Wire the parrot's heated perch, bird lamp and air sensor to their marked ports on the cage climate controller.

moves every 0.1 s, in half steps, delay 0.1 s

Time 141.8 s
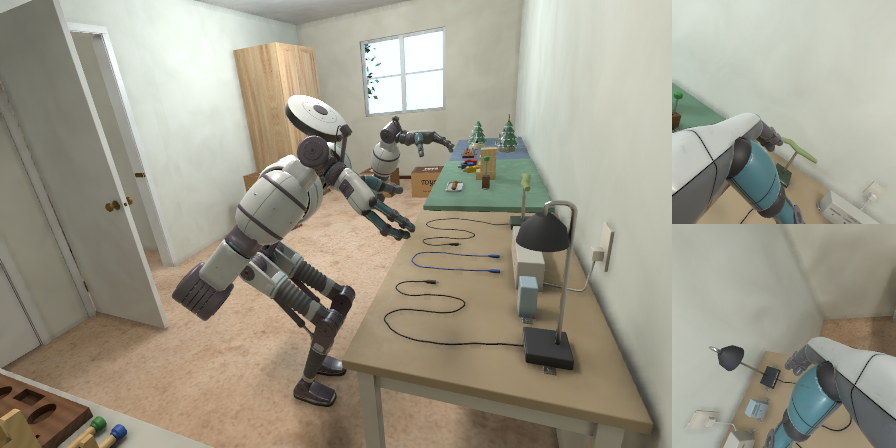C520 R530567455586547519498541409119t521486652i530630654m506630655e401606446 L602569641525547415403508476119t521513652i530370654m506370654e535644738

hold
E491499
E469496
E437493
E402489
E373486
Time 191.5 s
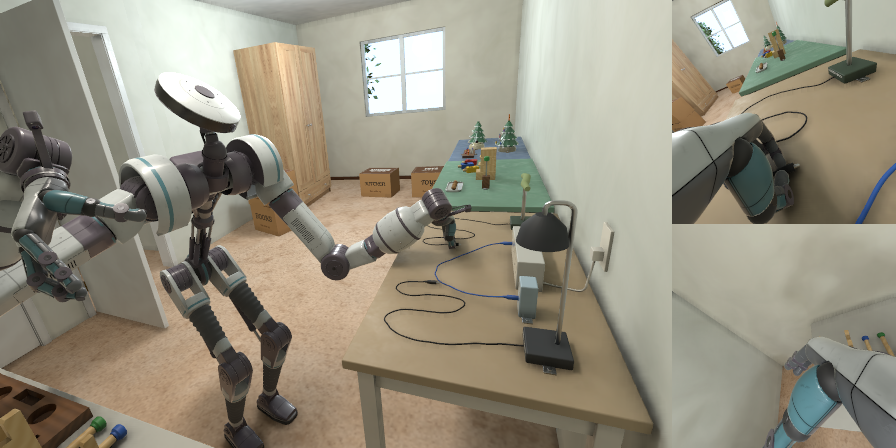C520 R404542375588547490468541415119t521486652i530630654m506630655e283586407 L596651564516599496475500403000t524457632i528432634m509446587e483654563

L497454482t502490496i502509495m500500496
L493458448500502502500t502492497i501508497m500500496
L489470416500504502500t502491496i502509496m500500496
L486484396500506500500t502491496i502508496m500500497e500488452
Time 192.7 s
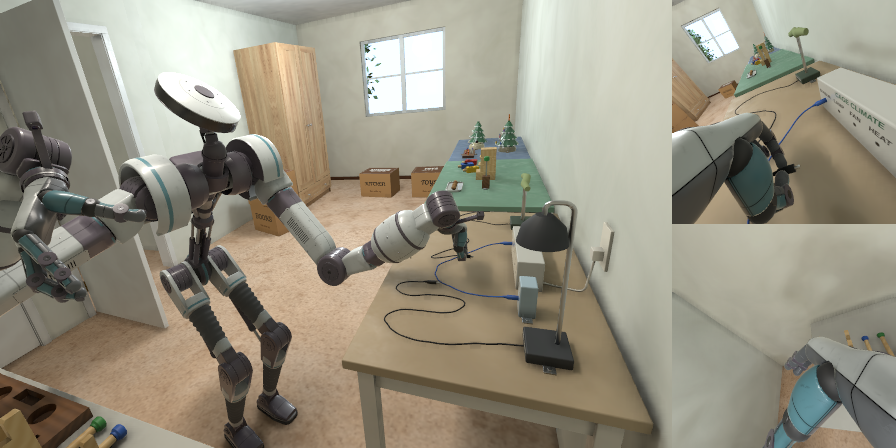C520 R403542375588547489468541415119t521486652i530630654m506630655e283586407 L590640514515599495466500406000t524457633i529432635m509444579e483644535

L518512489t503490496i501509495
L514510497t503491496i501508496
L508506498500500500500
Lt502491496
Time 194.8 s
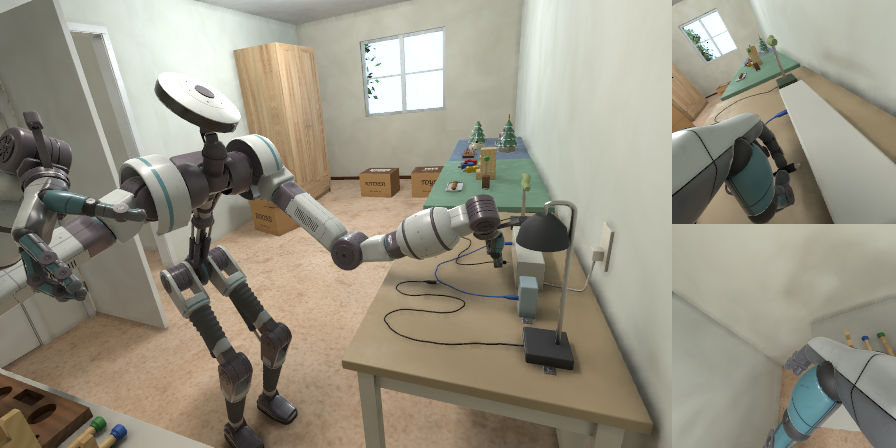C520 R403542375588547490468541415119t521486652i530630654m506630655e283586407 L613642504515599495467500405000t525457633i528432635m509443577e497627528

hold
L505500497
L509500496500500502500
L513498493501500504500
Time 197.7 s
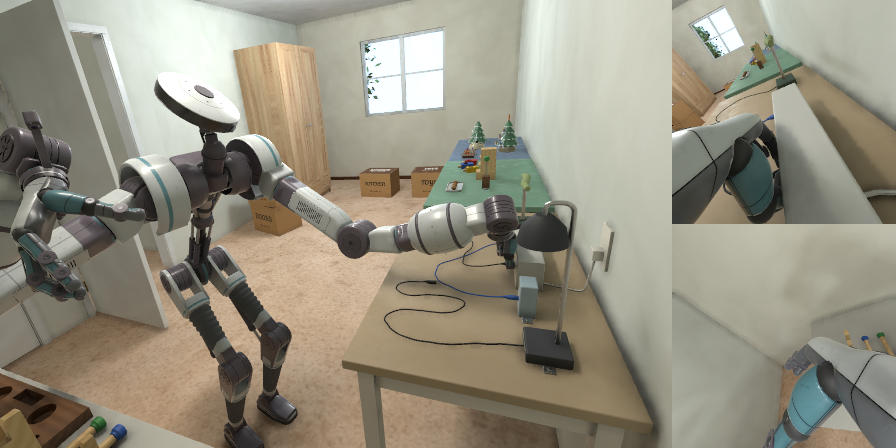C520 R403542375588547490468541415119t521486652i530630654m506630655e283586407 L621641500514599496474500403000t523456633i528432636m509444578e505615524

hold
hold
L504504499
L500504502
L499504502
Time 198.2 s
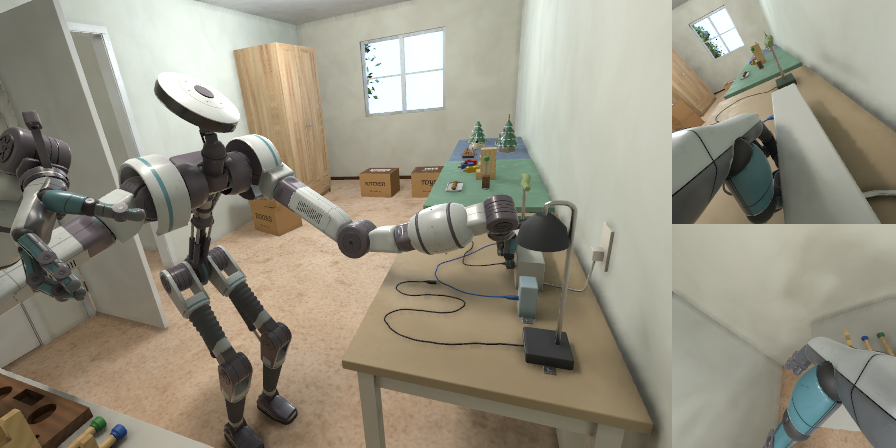C520 R403542375588547490468541415119t521486652i530630654m506630655e283586407 L621641500514599496474500404000t523456633i528432636m509444578e504615524

L495504505
hold
hold
hold
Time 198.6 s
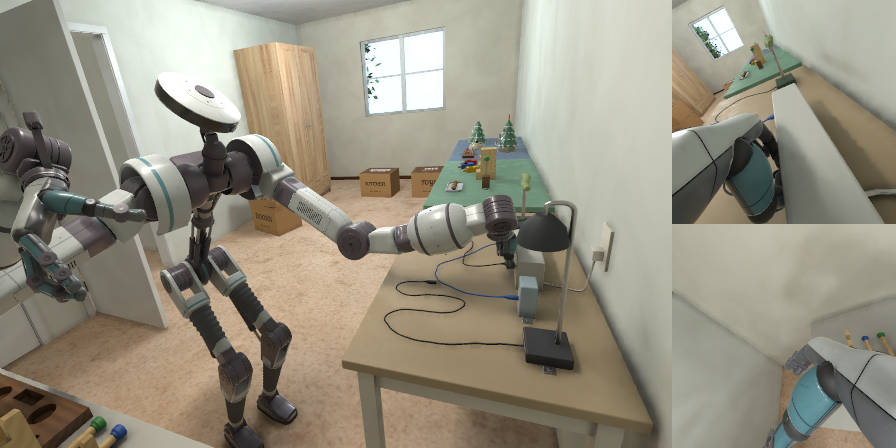C520 R403542375588547490468541415119t521486652i530630654m506630655e283586407 L620642500514599496473500404000t524456633i528432636m509444578e504616524

Lt503489495i501510494
Lt499500500i500501500
Lt500501500i500499500
hold
Lt500501500i500498500
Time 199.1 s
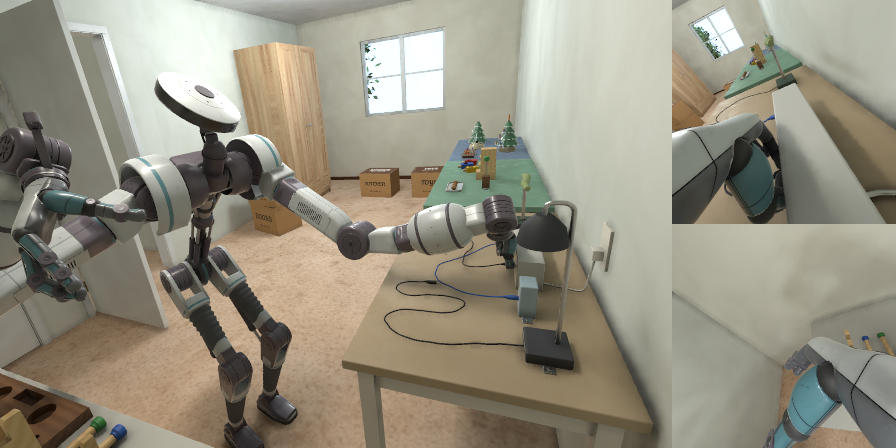C520 R403542375588547490468541415119t521486652i530630654m506630655e283586407 L620642501514599496473500404000t524458633i527431636m509444578e504616525

hold
Lt500505500i500495500m500500501
Lt500509500i499490499m500501507
Lt500512500i498489499m500502509
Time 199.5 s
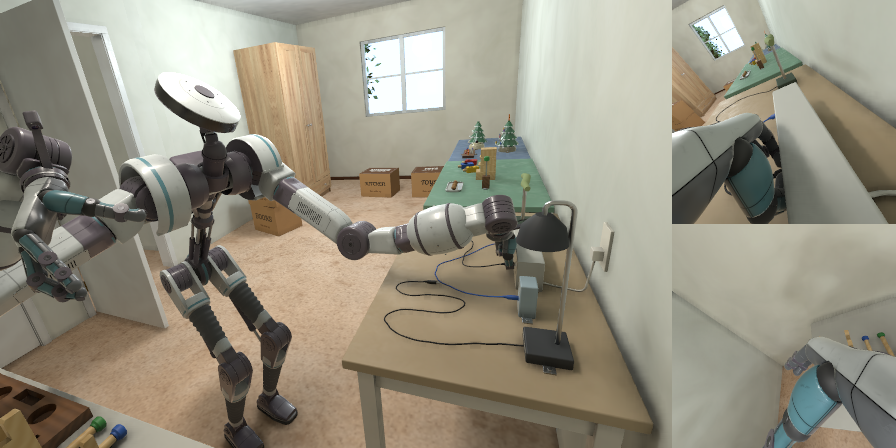C520 R403542375588547490468541415119t521486652i530630654m506630655e283586407 L620642501514599496474500404005t524461633i527427636m509445579e504616525

Lt500505500i499493500m500502509
Lt500499500m500500507
Lt500496500m500499505
hold
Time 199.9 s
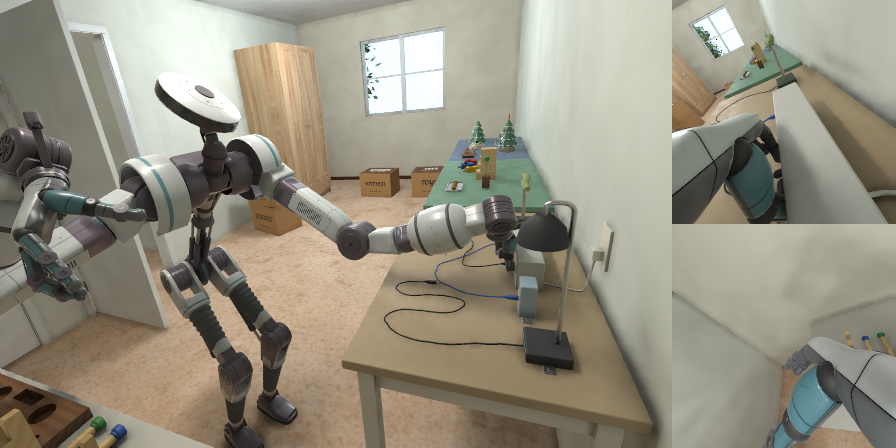C520 R403542375588547490468541415119t521486652i530630654m506630655e283586407 L620642501514599496474500404014t524467633i526418635m509446591e504616525

hold
L498494500
L496486501
L490476502m500500501
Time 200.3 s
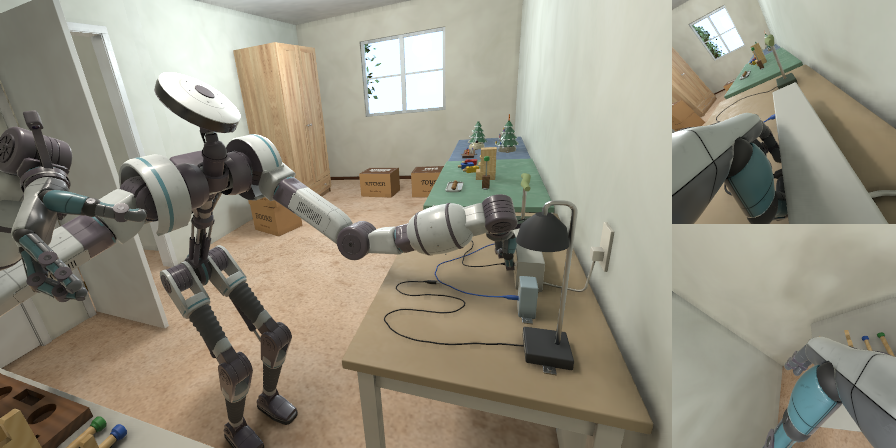C520 R404542375588547490468541415119t521486652i530630654m506630655e283586407 L620641501514599496474500404013t524466633i526418635m509446592e504617525

L483466506
L466458513500500498500
L441454521499500494500
L420460525498502492500
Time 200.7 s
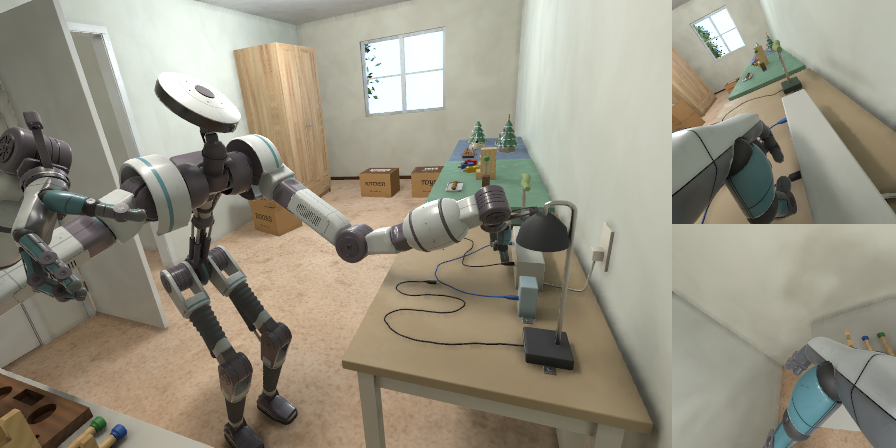C520 R404542375588547490468541415119t521486652i530630654m506630655e283586407 L613633503516599495474500404013t524465633i526418635m509446593e500622525

L406470520497502488500e439580520
L398484512497504486500e431582520
L393494502496504484500e420582518
L392500499496504483500e416576519
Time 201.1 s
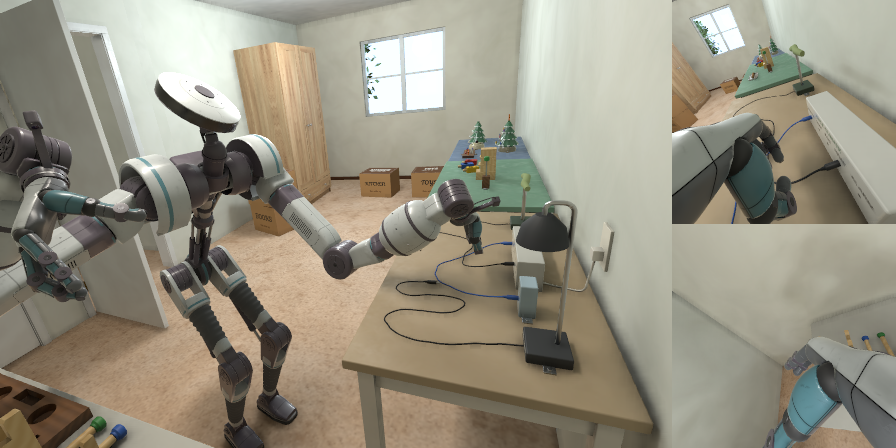C520 R403542375588547490468541415119t521486652i530630654m506630655e283586407 L593628506526596491471499404013t524465633i526418635m509446593e485639529

L390502497496504483500e418572525
L390502497496504483500e419566531
L390502497494504483500e419562531
L392502497493504481500e420556535
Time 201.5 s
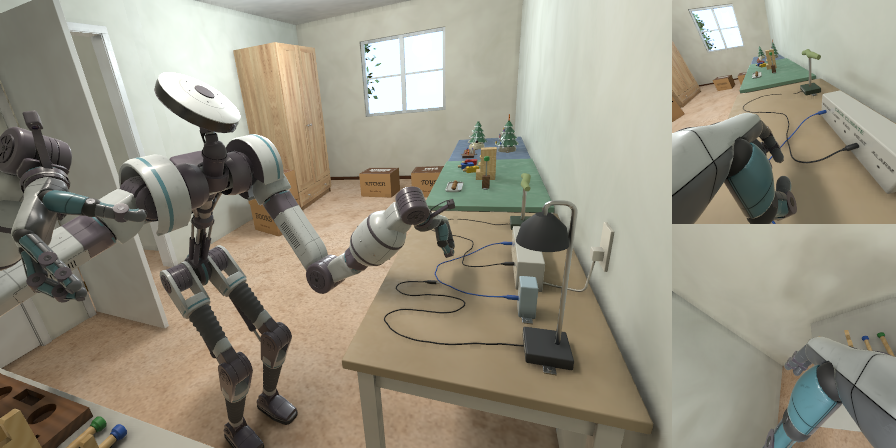C520 R403542375588547490468541415119t521486652i530630654m506630655e283586407 L574627506538592487468500405013t524465633i526418635m509446593e473650534

L392504499494504483500e422552541
L398502497496504483500e428544543
L407502499496504484500e439536542
L423504497495502489500e450528538
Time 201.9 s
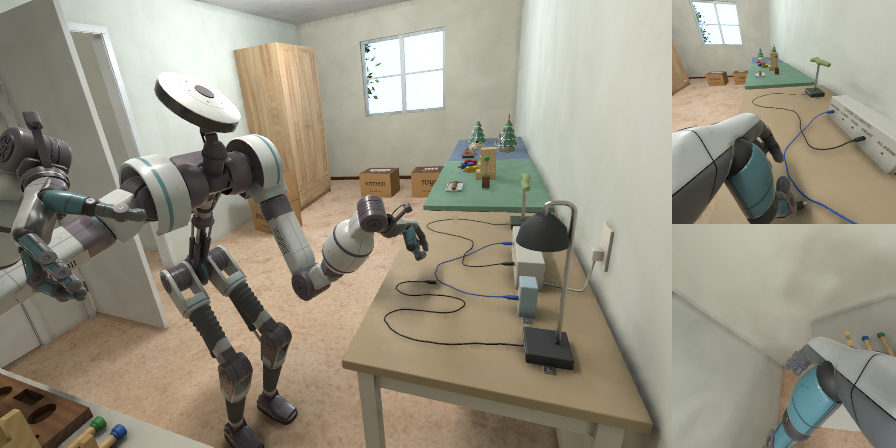C520 R403542375588547490468541415119t521486652i530630654m506630655e283586407 L553627505549585482465500406013t524465633i526418635m509446593e456661542

L442502498496502491500e464520530
L460502498499502494500e476514520
L475502500e486508512
L487500499500500498500e493502506
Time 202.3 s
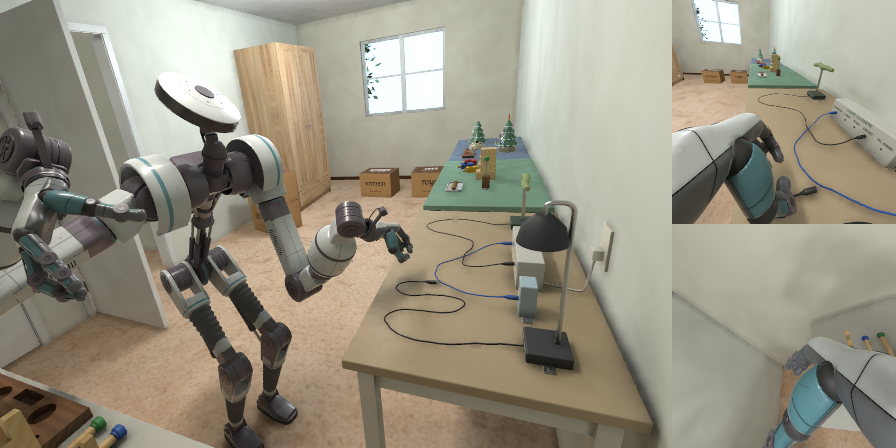C520 R403542375588547490468541415119t521486652i530630654m506630655e283586407 L542627505554581479464500407013t524465633i526418635m509446593e448666549

L496500499
hold
hold
L509510496502500508500e497494480
